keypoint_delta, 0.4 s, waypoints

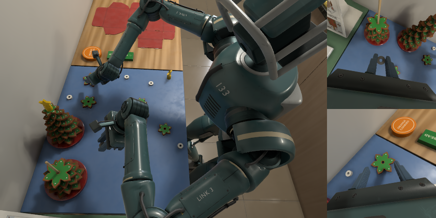R -283 768 674, -53 70 47, 67 0 74, 69. L -162 658 282, -55 82 -13, -23 0 97, 22. Base. Camera 829, 5 84 55, 100 -6 0

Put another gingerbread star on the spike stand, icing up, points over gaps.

R500500500 L362449429500500493497499505 B500500500
